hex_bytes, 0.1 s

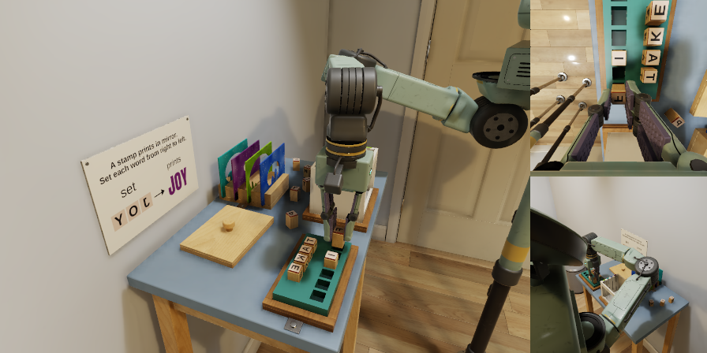R 122 351 499, 0 100 0, -91 0 42, 19. Base. Camera 420, -1 44 90, 100 3 0

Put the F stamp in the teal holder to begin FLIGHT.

7F280080D800800800E0D800800800
